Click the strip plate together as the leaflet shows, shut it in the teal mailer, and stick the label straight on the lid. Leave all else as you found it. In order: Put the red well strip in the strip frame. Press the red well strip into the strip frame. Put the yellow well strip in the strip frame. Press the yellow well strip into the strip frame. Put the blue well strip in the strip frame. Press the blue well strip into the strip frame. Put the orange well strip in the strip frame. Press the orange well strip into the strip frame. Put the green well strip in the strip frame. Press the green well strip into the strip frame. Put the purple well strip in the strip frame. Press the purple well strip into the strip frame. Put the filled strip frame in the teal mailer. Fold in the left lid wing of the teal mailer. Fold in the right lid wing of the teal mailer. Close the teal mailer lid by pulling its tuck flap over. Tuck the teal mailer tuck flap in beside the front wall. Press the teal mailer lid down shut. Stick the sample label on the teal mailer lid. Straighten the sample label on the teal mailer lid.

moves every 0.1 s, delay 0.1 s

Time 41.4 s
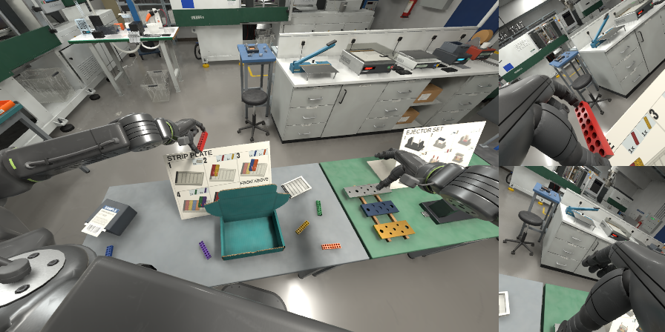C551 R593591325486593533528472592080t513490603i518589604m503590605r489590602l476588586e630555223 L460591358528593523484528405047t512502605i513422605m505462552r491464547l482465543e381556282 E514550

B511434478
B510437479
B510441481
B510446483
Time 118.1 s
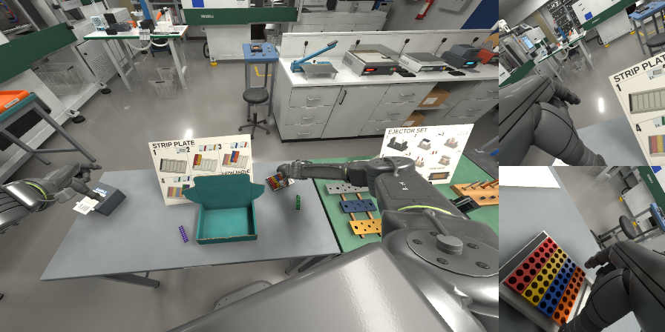C551 R543673378515599505459501591061t512489603i513589604m506536562r492534555l482533550e588582312 L399591316511593535538529412059t513510603i513414605m505464562r491466556l482467550e373547210 E481550

R506489478502502486500
R511491468498502490500
R512498467496502494500
R510505473496502496500
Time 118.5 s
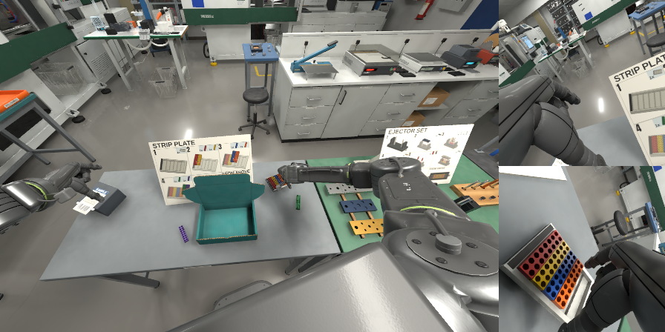C551 R545670372529595507462505592061t512489603i513589604m506536562r492534555l482533550e590582311 L399591316511593535538529412059t513510603i513414605m505464562r491466556l482467550e373547210 E481550

R506513483497501498500
R503518491
R501518496
R501516497499500500500
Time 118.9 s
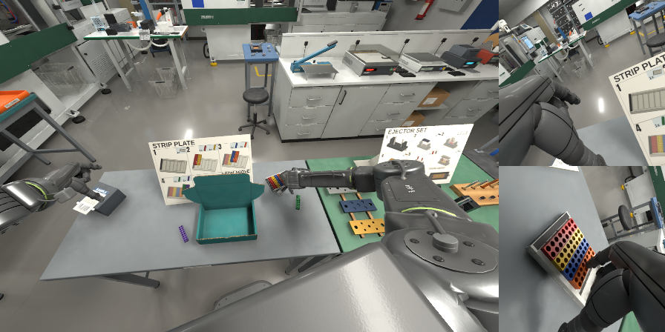C550 R547673367531595505463507592061t512489603i511591603m506536562r492534555l482533550e592582310 L399591316511593535538529412059t513510603i513414605m505464562r491466556l482467550e373547211 E481550

R503510499i503497501
R503501501i505496502
R503487502i506494503e505488504
R503476501i506493504
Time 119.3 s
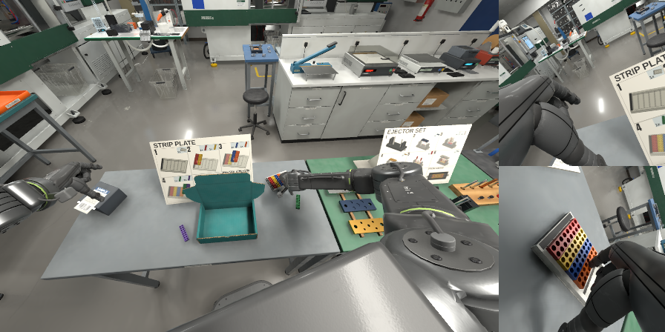C550 R547674367531595506462506592062t512489603i510593602m506536562r492534555l482533550e592584311 L399591316511593535538529412059t513510603i513414605m505464562r491466556l482467550e373547212 E481550

R502476500i505494503
R501481497i501499501
Ri498502499
hold
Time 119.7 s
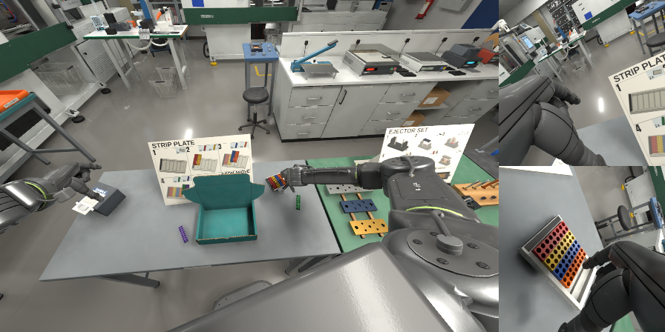C551 R547667366531595504463508592060t512489603i515587605m506536562r492534555l482533550e594579309 L399591315511593535538529412059t513510603i513414605m505464562r491466556l482467550e373547210 E481550

hold
R500500501
hold
hold
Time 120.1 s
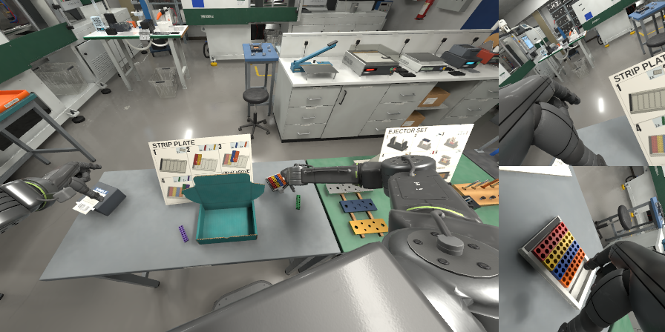C551 R547667366531595504463509592060t512489603i513587605m506536562r492534555l482533550e594578310 L399591316511593535538529412059t513510603i513414605m505464562r491466556l482467550e373547210 E481550

hold
R500499499
R499499499
hold
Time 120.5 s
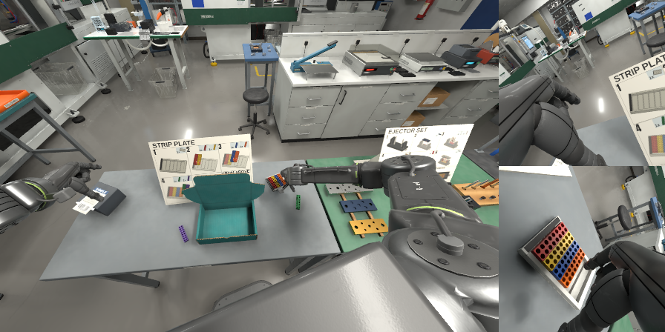C550 R547667367531595504463509592060t512489603i513587604m506536562r492534555l482533550e594578310 L399591316511593535538529412059t513510603i513414605m505464562r491466556l482467550e373547210 E481550

hold
hold
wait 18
R506498498501504500500
R511497497501508500500
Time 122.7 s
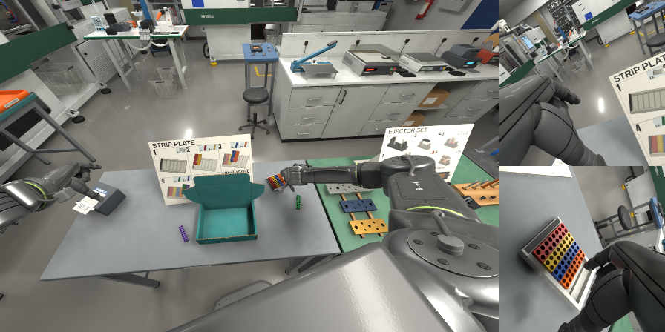C551 R547667366531595504463509592060t512489603i513588604m506536562r492534555l482533550e594578310 L399591316511593535538529412059t513510603i513414605m505464562r491466556l482467550e373547210 E481550

R517495495502514500500
R522494494502518501500
R525494492503520501500
R527494492503521500500
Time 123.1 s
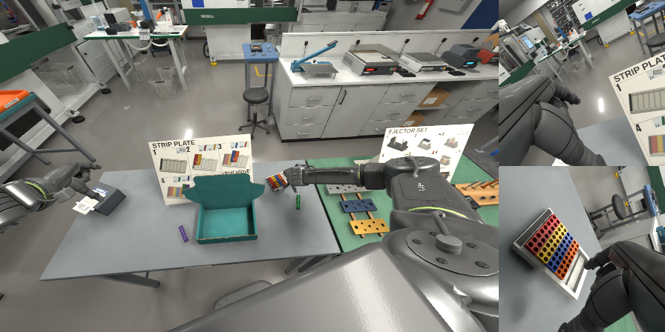C551 R551666366531595502474507596060t512489603i513588604m506536562r492534555l482533550e596578309 L399591316511593535538529412059t513510603i513414605m505464562r491466556l482467550e373547210 E481550

R527493492503522500500
R527493492503522500500
R527494492503522500500
R527493493503521499500
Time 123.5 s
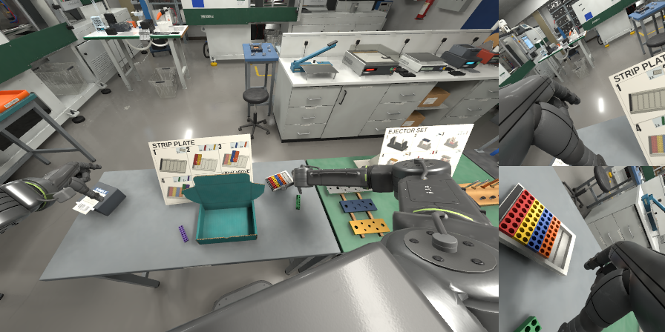C550 R559664363530595497496504600060t512489603i513588604m506536562r492534555l482533550e599578306 L399591316511593535538529412059t513510603i513414605m505464562r491466556l482467550e373547210 E481550

R524494493503519499500
R519495494503516499500
R513497495502511500500
R507498497
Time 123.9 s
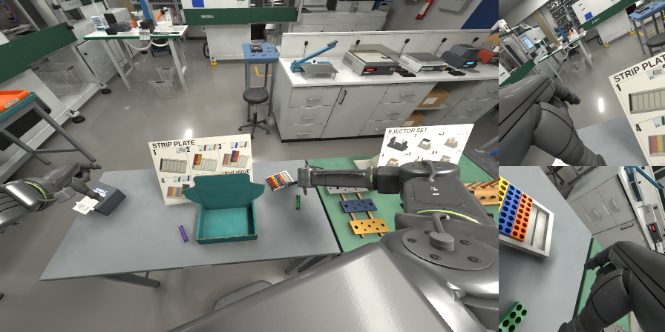C550 R566662361530595494517501599060t512489603i513588604m506536562r492534555l482533550e601577304 L399591316511593535538529412059t513510603i513414605m505464562r491466556l482467550e373547210 E481550

hold
hold
hold
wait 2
B497507500
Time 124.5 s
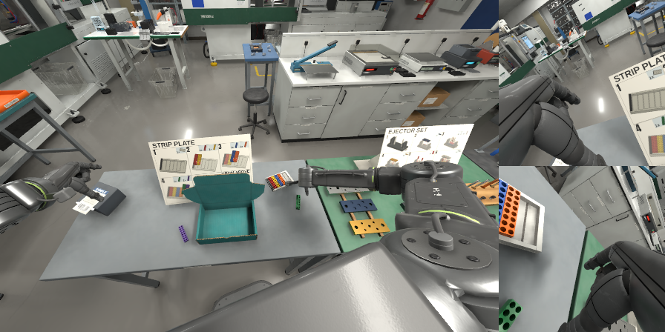C550 R568662361530595493522500598060t512489603i513588604m506536562r492534555l482533550e602577304 L399591316511593535538529412059t513510603i513414605m505464562r491466556l482467550e373547210 E481550

B490519501
B483532501
B480538501
B482535501
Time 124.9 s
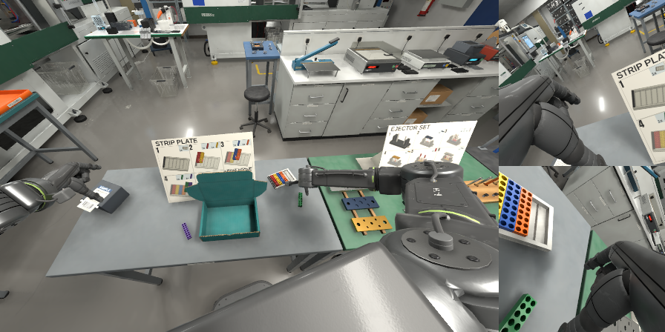C551 R567663359529595493522501598060t512489603i513588604m506536562r492534555l482533550e599576301 L398591315510593534537528412059t513510603i513414605m505464562r491466556l482467550e371547207 E481550

B488524501
hold
hold
hold
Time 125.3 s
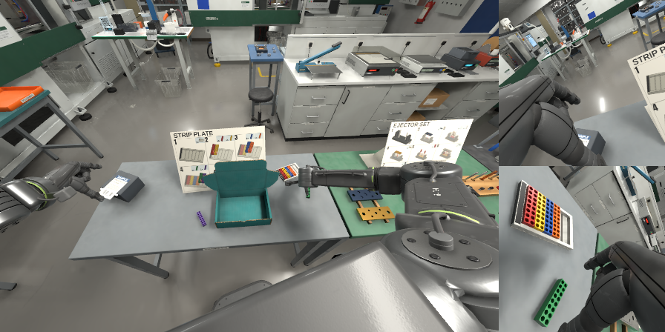C550 R569660362530595494522499598060t512489603i513588604m506536562r492534555l482533550e605577307 L400591317512593536538529412059t513510603i513414605m505464562r491466556l482467550e376547215 E481550

hold
hold
hold
hold
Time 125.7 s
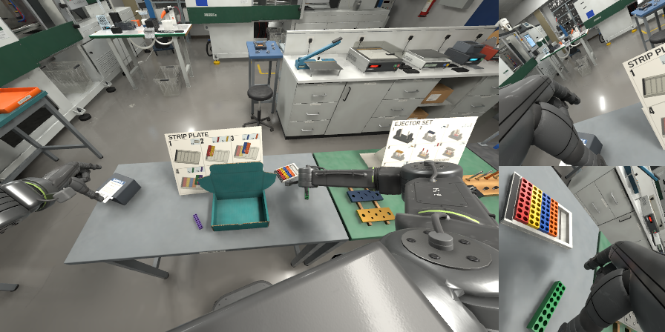C551 R567662360529595493522500598060t512489603i513588604m506536562r492534555l482533550e600577303 L399591315511593535538528412059t513510603i513414605m505464562r491466556l482467550e372547209 E481550

hold
hold
hold
hold
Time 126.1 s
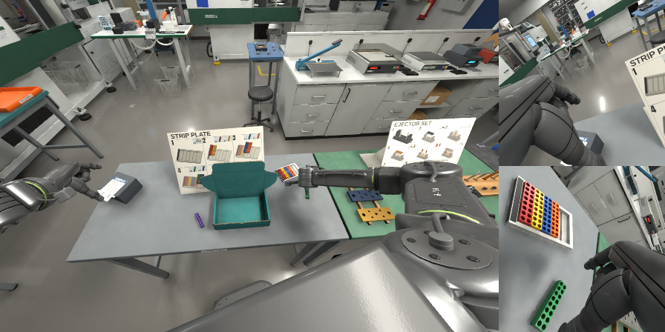C550 R568662361530595493522500598060t512489603i513588604m506536562r492534555l482533550e602577304 L399591316511593535538529412059t513510603i513414605m505464562r491466556l482467550e373547211 E481550

hold
hold
R500499499
hold
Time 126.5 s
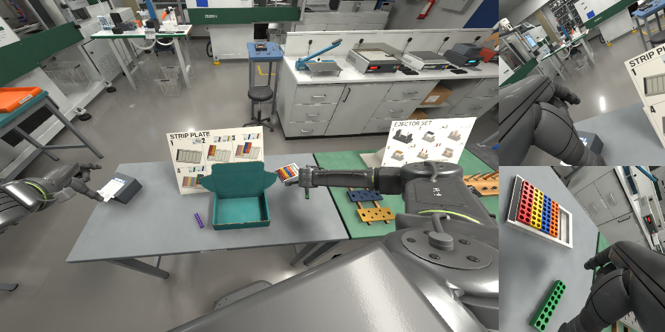C550 R568662361530595493522500598060t512489603i513588604m506536562r492534555l482533550e602577304 L399591316511593535538529412059t513510603i513414605m505464562r491466556l482467550e373547211 E481550

hold
hold
hold
hold
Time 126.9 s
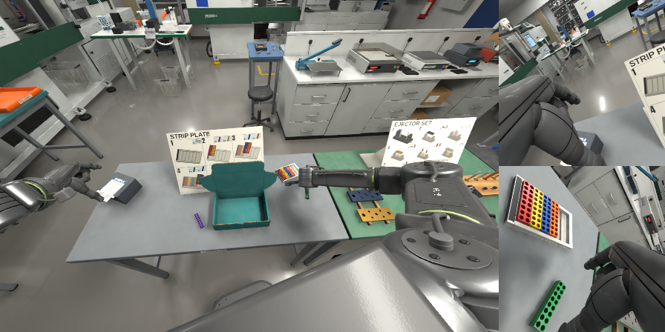C551 R568662361530595493522500598060t512489603i513588604m506536562r492534555l482533550e601577304 L399591316511593535538529412059t513510603i513414605m505464562r491466556l482467550e373547210 E481550

hold
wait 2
R503512499
R507524498500499500500
R509531497
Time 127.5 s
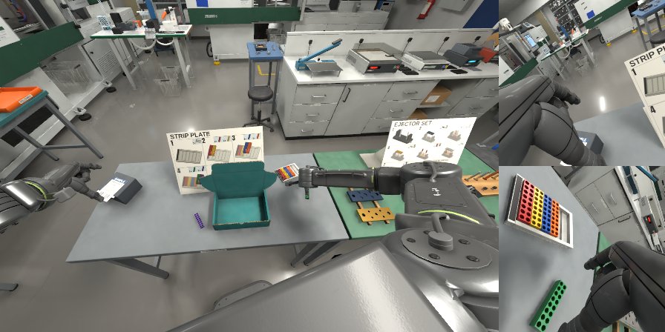C550 R568663361529595493522500598060t512489603i513588604m506536562r492534555l482533550e601577304 L399591316511593535538529412059t513510603i513414605m505464562r491466556l482467550e373547210 E481550

R510531497
R508527497
R507522498
R505515498
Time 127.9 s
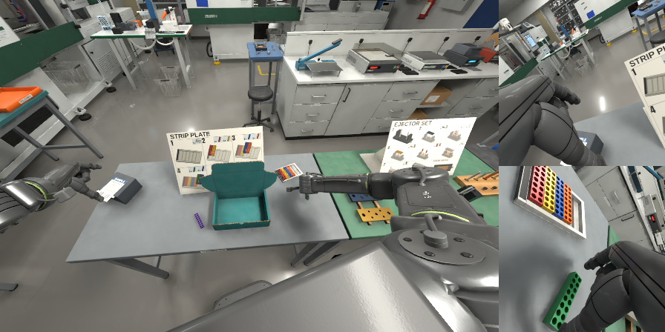C551 R571673360530595493521500598060t512489603i513588604m506536562r492534555l482533550e599581304 L399591316511593535538529412059t513510603i513414605m505464562r491466556l482467550e373547210 E481550

hold
hold
hold
hold
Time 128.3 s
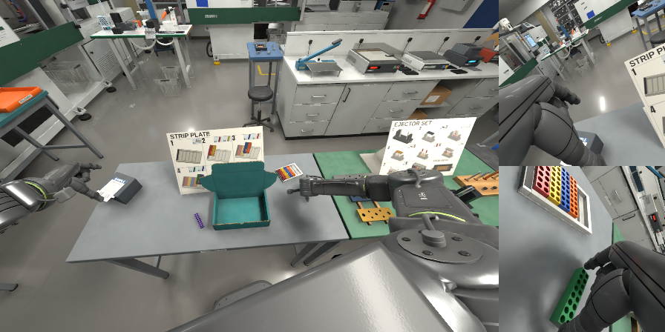C550 R572676360530595493521500598060t512489603i513588604m506536562r492534555l482533550e598583303 L399591316511593535538529412059t513510603i513414605m505464562r491466556l482467550e373547210 E481550

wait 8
Rt500502501i500499500
Rt500510501i500495501
Ri500495501
Ri500497500
Rt500501500i500502499
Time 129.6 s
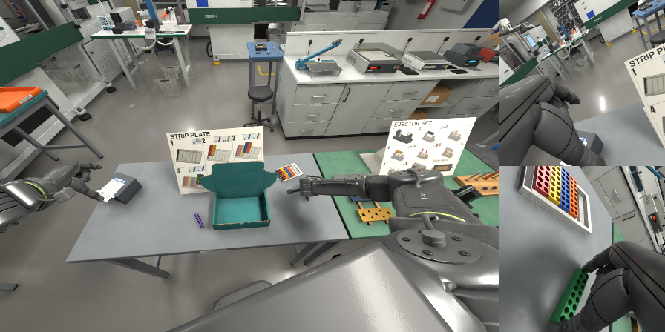C550 R572676360530595493521500598049t513497604i513581606m506536562r492534555l482533550e598583303 L399591316511593535538529412059t513510603i513414605m505464562r491466556l482467550e373547210 E481550

Rt500507502i500497501m500500499l500500499
Rt500513502i500491502m500500497r500500498l500500498
Rt500517502i500488502
Rt501515501m500500497r500500498l501500498
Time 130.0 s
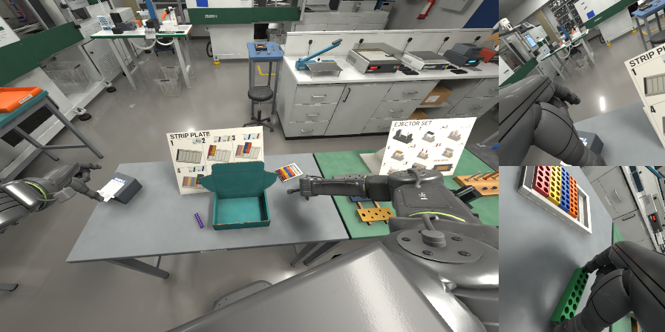C550 R572676360530595494521500598047t512498605i513580606m506536561r492534555l482533549e598583303 L399591316511593535538529412059t513510603i513414605m505464562r491466556l482467550e373547210 E481550

Ri500487502m500500497r500500498l501501498
Rr500500498
Rm500500497r500500498l500500498
hold
R500495499m500500497r499500498l500500498
R500487500
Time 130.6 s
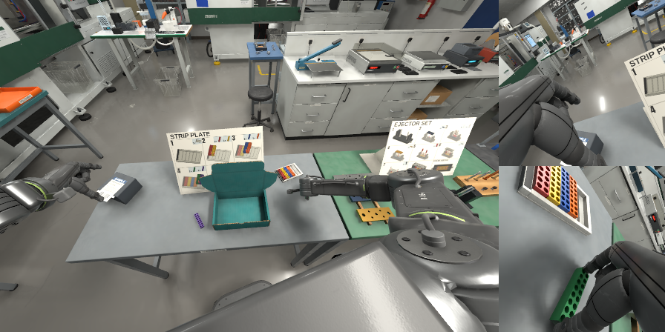C550 R572676360530595494521500598046t513499605i512580607m506536556r492534551l482533546e598583303 L399591316511593535538529412059t513510603i513414605m505464562r491466556l482467550e373547210 E481550

R498481505500497501500
R496478513500492502500m500501499r500501498l500501499
R492481522500487504500
R490486530500483506500
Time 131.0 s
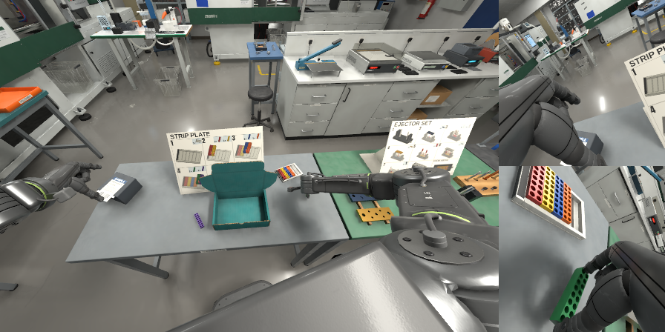C550 R571671361529595494518500598046t513499605i512580607m506537553r491534549l482534544e600581303 L399591316511593535538529412059t513510603i513414605m505464562r491466556l482467550e373547210 E481550

R488489536501481508500
R487491538501480508500e493493511
R487492539500479508500
R487492539500479508500
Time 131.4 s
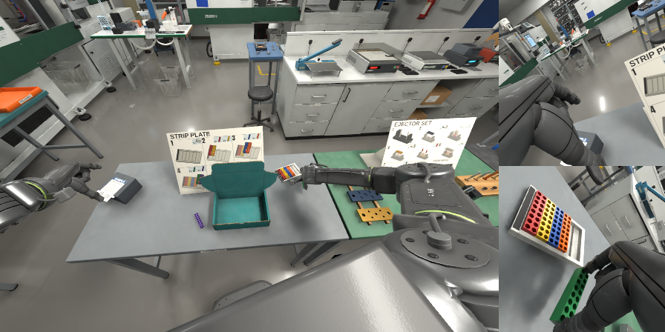C550 R568668372523597499500501600047t513499605i512580607m506537553r492535548l482535544e600579305 L399591316511593535538529412059t513510603i513414605m505464562r491466556l482467550e373547210 E481550

R487493539499478509500
R487493539499478509500
R488492537499480508500t499515501r500501499l500501499
R489492533500483507500
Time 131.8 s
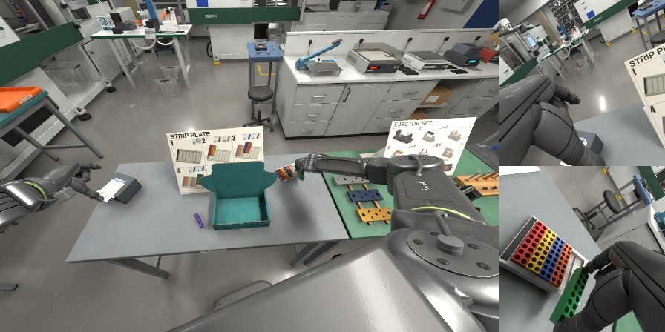C551 R563666383515599501477502597047t513499605i512580607m506537553r492535548l482535544e595577310 L399591316511593535538529412059t513510603i513414605m505464562r491466556l482467550e373547210 E481550

R492492526501488505500
hold
hold
hold
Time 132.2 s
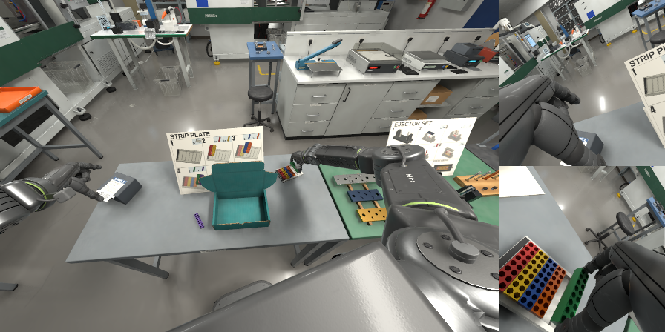C551 R560665392508600502463501593047t511499605i512579607m506537553r492536547l482536543e589575315 L399591316511593535538529412059t513510603i513414605m505464562r491466556l482467550e373547210 E481550

hold
hold
R500501499t502515501
R502508501500499499500
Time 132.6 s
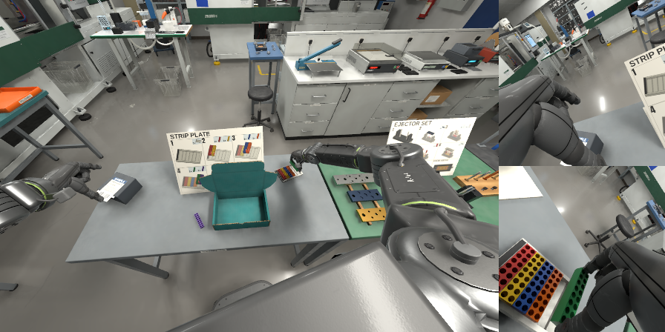C551 R560664393508600503462500592047t511499605i512579607m506537553r492536547l482536543e588575316 L399591316511593535538529412059t513510603i513414605m505464562r491466556l482467550e373547210 E481550

R503515502501498498500
R503518501
R501516500
R501512499
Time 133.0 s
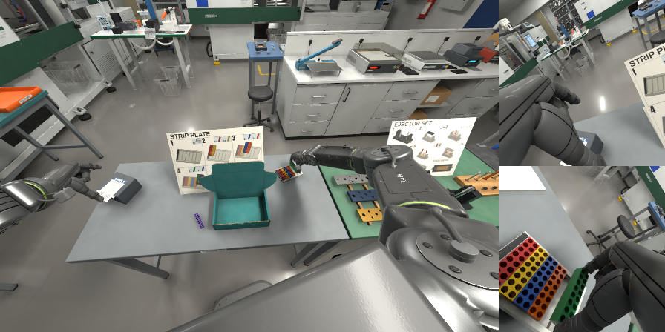C551 R561668394509600504460500592047t512499605i512579607m506537553r492536547l482536543e586577316 L399591316511593535538529412059t513510603i513414605m505464562r491466556l482467550e373547210 E481550

R499509498500500500500
R499507498
R498507498
R499506498
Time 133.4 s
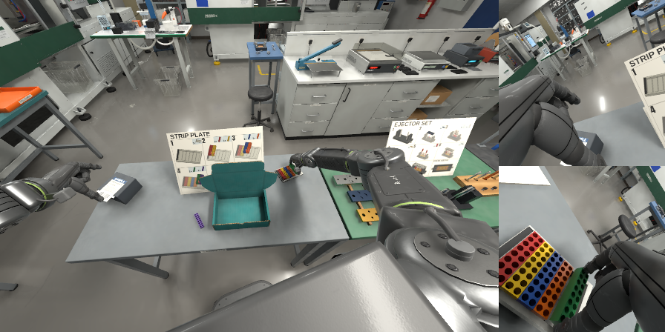C551 R561672394509599504460500592047t512499605i512579607m506537553r492536547l482536543e583580317 L399591316511593535538529412059t513510603i513414605m505464562r491466556l482467550e373547210 E481550

R499505498
R501503499
R502501500
R502500500
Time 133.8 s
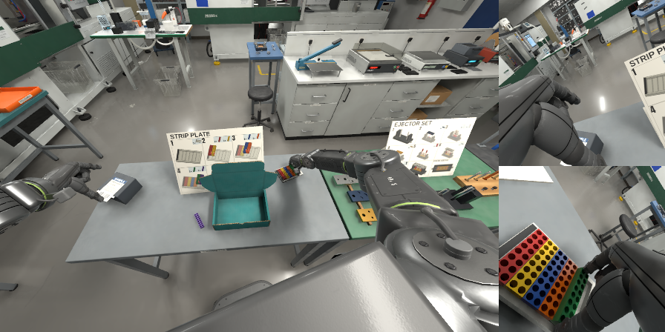C551 R561674394509599503460501592047t512499605i512579607m506537553r492536547l482536543e582581316 L399591316511593535538529412059t513510603i513414605m505464562r491466556l482467550e373547210 E481550

hold
hold
hold
hold
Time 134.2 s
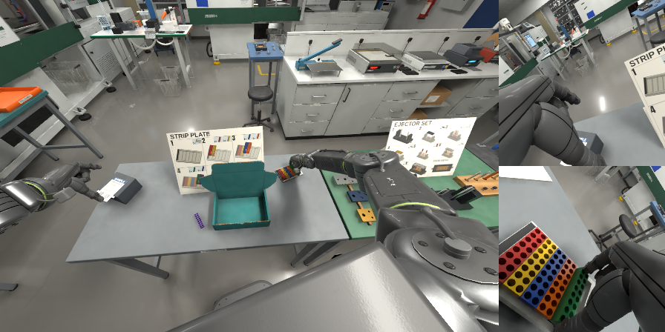C551 R561674394509599504460500592047t512499605i512579607m506537553r492536547l482536543e582582316 L399591316511593535538529412059t513510603i513414605m505464562r491466556l482467550e373547210 E481550

hold
hold
Rt500515501
R501499497
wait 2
R500499498
hold
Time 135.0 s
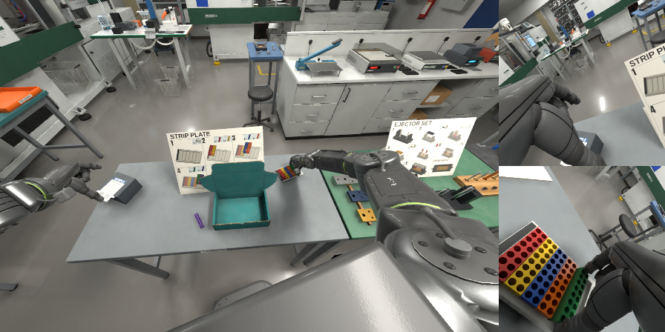C551 R561674394509599504460500592047t512499605i512579607m506537553r492536547l482536543e582582316 L399591316511593535538529412059t513510603i513414605m505464562r491466556l482467550e373547210 E481550

hold
Rt500511501i501491501
Rt500504501i500497501
Rt500499500i500501500
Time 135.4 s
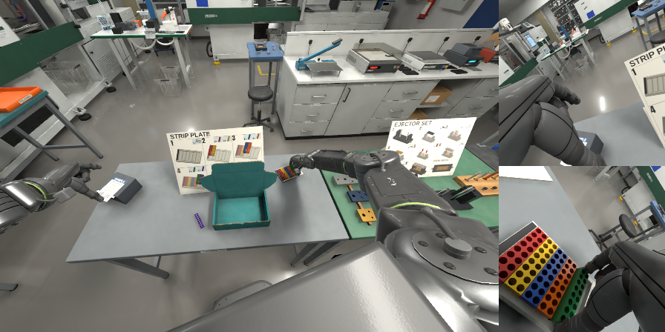C551 R561674394509599504460500592047t512499605i513580607m506537553r492536547l482536543e582582316 L399591316511593535538529412059t513510603i513414605m505464562r491466556l482467550e373547210 E481550

Rt500499500i500502500
Rt500499500i500503499
Rt500498500i500503499
Rt500497499
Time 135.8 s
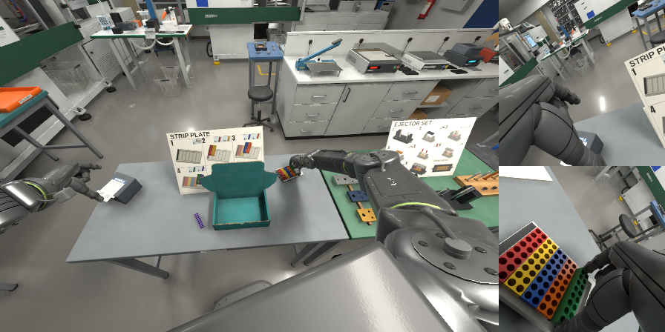C551 R561674394509599504460500592050t512496605i513581606m506537553r492536547l482536543e582582316 L399591316511593535538529412059t513510603i513414605m505464562r491466556l482467550e373547210 E481550

Rt500498500i500504499
hold
Ri500504499
hold
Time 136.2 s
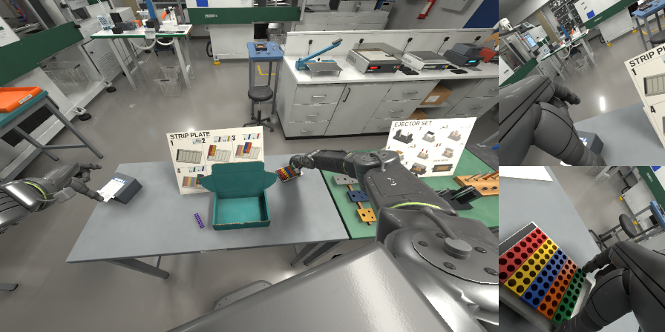C551 R561674394509599504460500592054t512493604i513582606m506537553r492536547l482536543e582582316 L399591316511593535538529412059t513510603i513414605m505464562r491466556l482467550e373547210 E481550

Rt501497499i500503499m500499504r500498502l500500502
Ri500503499m500499506r500498506l500499503
Ri500504499m500499507r500500504l501498505
Rm500500505r500500503l500499503
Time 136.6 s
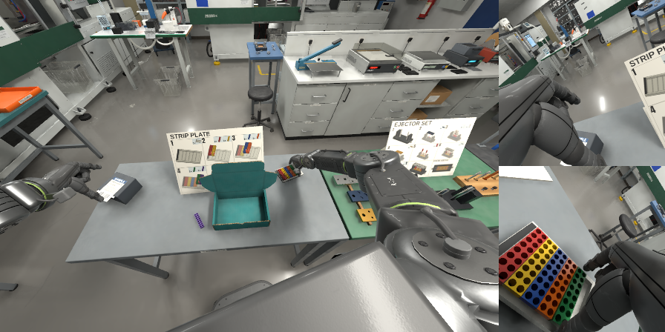C551 R561674394509599504460500592057t513491604i513585605m506536556r492534549l481535544e582582316 L399591316511593535538529412059t513510603i513414605m505464562r491466556l482467550e373547210 E481550

Rt500499500m500500503r500500502l501498503
Rm500500502l500499503
Rr500500502
Rr500500502
hold
